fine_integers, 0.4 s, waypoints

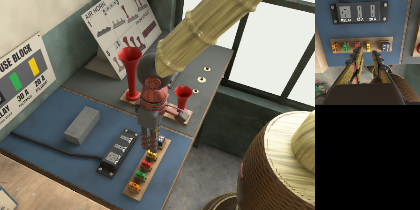R 507 61 109, 0 0 -100, -20 -98 0, 25. Base. Camera 413 492 762, 13 -66 -74, -97 -22 3
50730,6100,10863,31230,-3224,37,2467,0,0,0

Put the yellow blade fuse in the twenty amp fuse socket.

50724,6103,10198,31265,-3220,107,2183,27,1,0
